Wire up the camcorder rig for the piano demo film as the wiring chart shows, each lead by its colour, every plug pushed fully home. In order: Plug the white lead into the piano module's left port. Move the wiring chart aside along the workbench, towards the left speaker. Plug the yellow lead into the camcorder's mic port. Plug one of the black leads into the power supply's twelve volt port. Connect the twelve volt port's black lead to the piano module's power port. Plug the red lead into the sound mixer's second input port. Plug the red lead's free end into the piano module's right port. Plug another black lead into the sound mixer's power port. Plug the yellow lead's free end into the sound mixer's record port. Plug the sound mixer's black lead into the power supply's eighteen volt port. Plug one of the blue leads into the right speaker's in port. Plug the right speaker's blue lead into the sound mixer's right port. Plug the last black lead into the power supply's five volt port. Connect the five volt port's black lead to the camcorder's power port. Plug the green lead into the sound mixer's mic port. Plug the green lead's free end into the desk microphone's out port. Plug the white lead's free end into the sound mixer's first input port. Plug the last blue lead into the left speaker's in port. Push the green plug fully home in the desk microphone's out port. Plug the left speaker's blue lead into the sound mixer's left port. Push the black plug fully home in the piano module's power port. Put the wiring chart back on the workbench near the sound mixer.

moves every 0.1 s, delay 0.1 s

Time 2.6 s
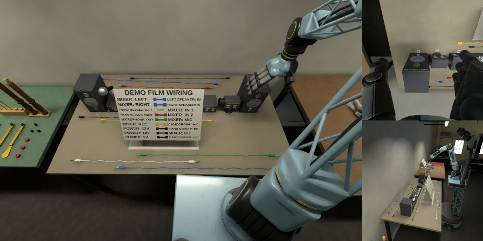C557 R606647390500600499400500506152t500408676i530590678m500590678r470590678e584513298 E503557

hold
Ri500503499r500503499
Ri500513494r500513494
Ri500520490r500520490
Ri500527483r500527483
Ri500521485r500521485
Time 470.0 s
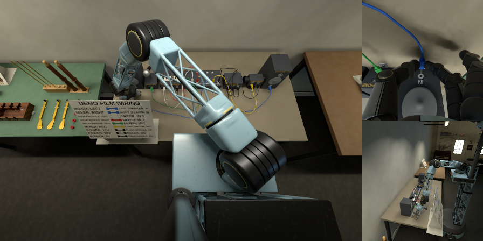C569 R411765402500593538400500501007t500482675i530591678m500513677r470591678e471604359 E500569

hold
Ri500502499r500503499
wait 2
R501499503
R501499505500499500500
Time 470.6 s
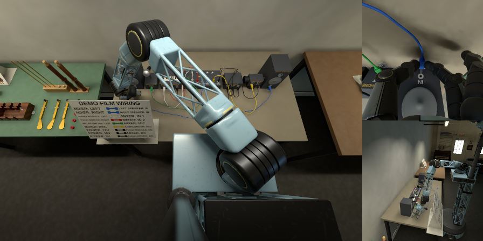C569 R411765402500593538400500500007t500482675i530594676m500513677r470594677e472604360 E500569

R501499507500498500500
R501500508
R501500509499499500500
R501500508
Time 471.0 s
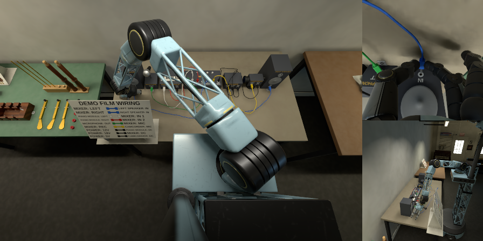C569 R411765405499593538400500498007t500482675i530594676m500513677r470594677e474605361 E500569

R501499508
R501499506
R500500505
R500500504
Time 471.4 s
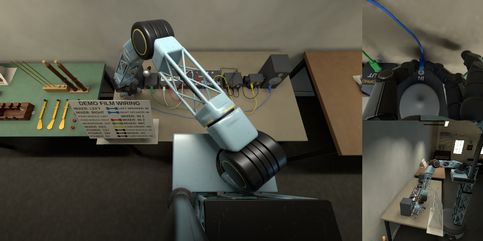C569 R411765408499593537400500498007t500482675i530594676m500513677r470594677e475606363 E500569

hold
R501500501
hold
hold
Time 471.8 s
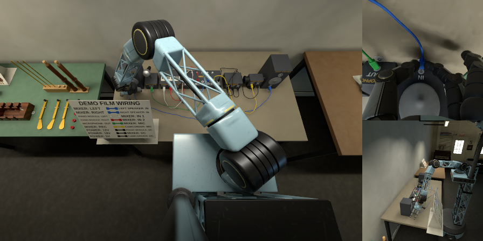C569 R411765409499593537400500498007t500482675i530594676m500513677r470594677e475607363 E500569

hold
hold
R500499503
R500500505
R501500508t500515494i500501500m500478490
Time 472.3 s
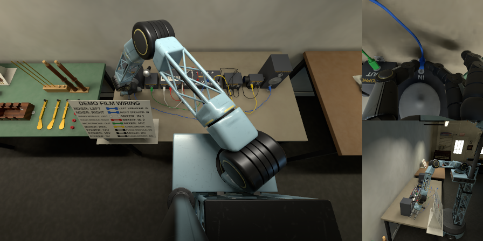C569 R411765410499593537400500498007t500482675i530594676m500513677r470594677e475607363 E500569

R501500512t500518492m500474486
R500500513t500521490m500470483
R500500514t500524488m500466480
R500500514501500500500t500526487m500462477
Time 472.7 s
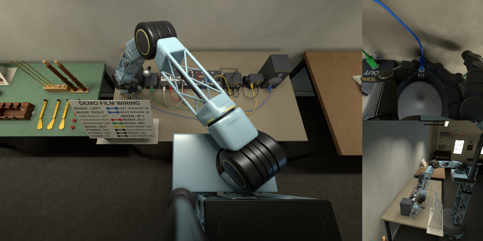C569 R411765413499593537400500498007t500482675i530595676m500512677r470594677e477609365 E500569

R501500513t500529485m500459474
hold
hold
hold
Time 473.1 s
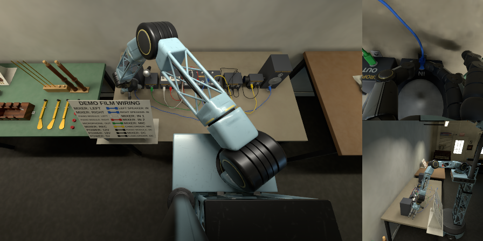C569 R411765415499593537400500498006t500483675i530595676m500512677r470594677e478609365 E500569

R500500504
R500500502t500522490m500468482
R500500501t500508497m500488495
Rt500499500m500499500
Rm500500499
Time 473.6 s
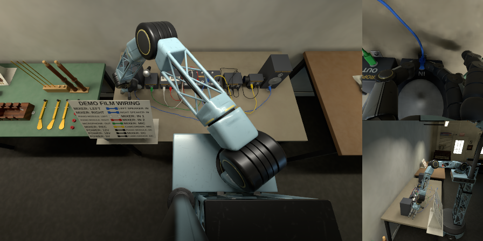C569 R411765414499593537400500498008t500482675i530595676m500513677r470594677e477609365 E500569

Rt500499500m500500499
hold
Rt500497500m500501500
Rm500502500
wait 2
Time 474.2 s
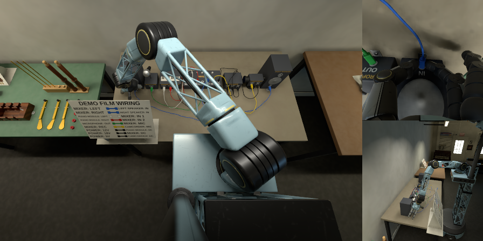C569 R411765415499593537400500498015t500478675i530595676m500516677r470594677e477609365 E500569

Ri500513493m500503500r500514493
R501498498i500519489m500504501r500517491
R501495496i500519488r500521487
R501491492t500499501i500515489r500515490
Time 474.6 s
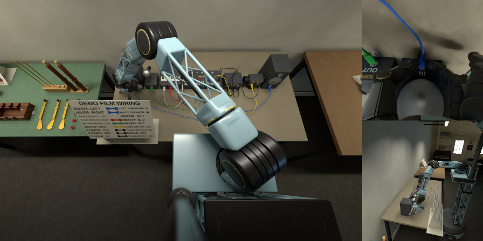C569 R411764414499593537400500498019t500478675i530612667m500520678r470611668e477608364 E500569

R502489489500500501500i500511492r500512490
R507489487500500503500i500508494r500507494e499479496
R512491487500501505500i500505496e500477496
R516495489500501506500e503480498
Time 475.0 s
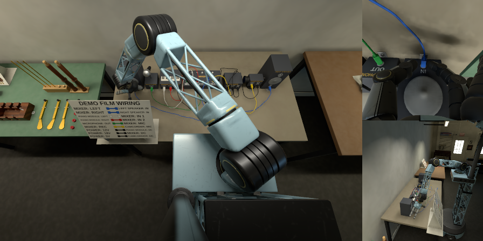C569 R414760409495593538400496498020t500477676i530623658m500520678r470621660e477600363 E500569

R519500491500502506500r500504496e504485499
R520503493500502506500
R518503494500501506500r500503497
R517503495500501506500r500504496
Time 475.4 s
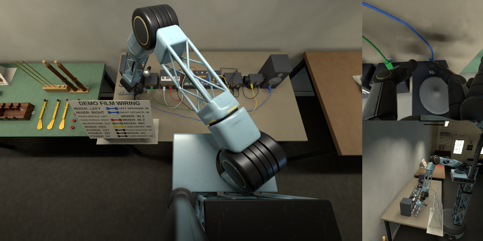C569 R422761405488592538401486501020t500477676i530624657m500520678r470622660e480594364 E500569

R516502496500501506500
R517501497501502507500
R516500497502502508500r500503497
R515499497503501508500
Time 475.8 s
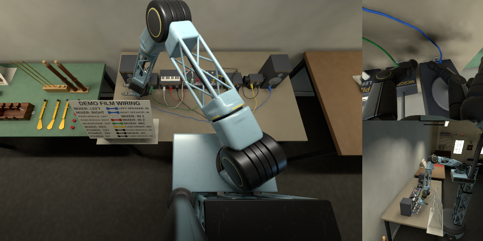C569 R428761404480589540403477503020t500477676i530624657m500520678r470621660e493595372 E500569

R515500496503501509500
R516500497504502510500
R517500498506502510500r500503497
R518501498507502511500e550527520
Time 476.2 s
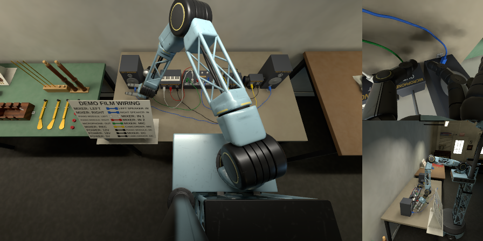C569 R434761402469583546407464504020t500477676i530624657m500521678r470620661e511602380 E500569

R519502498508502511500e550533518
R521503499510501511500r500503497e549536515
R520505499511501511500
R516507499510501510500r500503497
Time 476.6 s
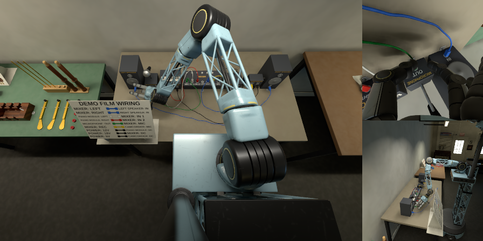C569 R442761402458571557414449500020t500477676i530624657m500521678r470619662e530616387 E500569

R513508500509500509500r500503497
R509507500507500507500r500506494
R506506501505500504500
hold
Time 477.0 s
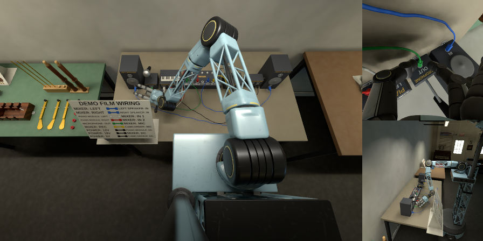C569 R446764402452561563419441495020t500477676i530624657m500521678r470618663e538627388 E500569

hold
hold
hold
hold
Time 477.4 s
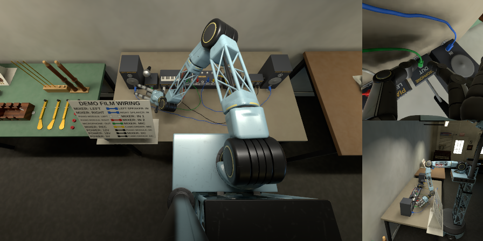C569 R446764402452560564419441495020t500477676i530624657m500521678r470619662e538627388 E500569

Rt500501500
hold
R500500501
R498502503500500497500
R496504505500500493500
R494506508500500488500e468486496
R493507510500500484500e461483494
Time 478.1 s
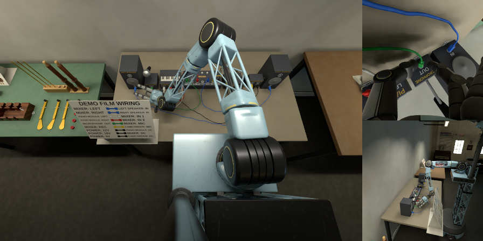C569 R445765404456563564416447494019t500478676i530624657m500521678r470619662e530624387 E500569

R493505508500500486500
R494503506500501490500
R498502503499501494500
hold
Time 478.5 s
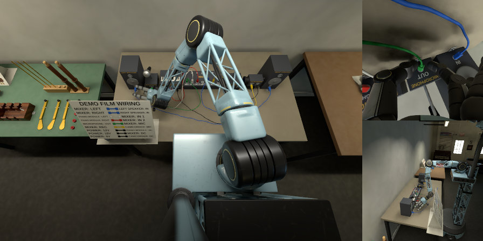C569 R443769407468570564408462494019t500478676i530624657m500521678r470619662e519620385 E500569

hold
Rt500502500m500498500
Rt500506500m500495500
hold
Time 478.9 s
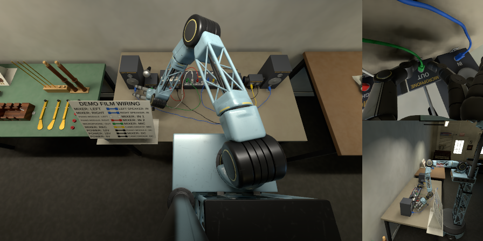C569 R443769407469571563407463495018t500479676i530624657m500520678r470619662e519620385 E500569

Rt500506500m500495500
Rt500506500m500495500
Rt500500499m500495500
Rt500499500m500495500
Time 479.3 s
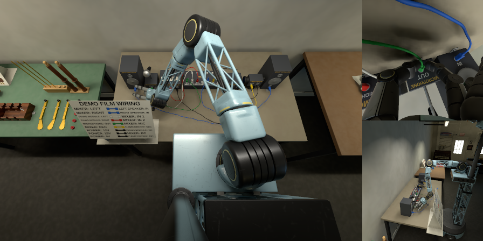C569 R443769407469571563407463495005t500485676i530624657m500513678r470619662e519620385 E500569

Rm500495500
Rt500501499m500499499
Rt500511496i500496503m500486493r500504497
Rt500518493i500493506m500476488r500499500
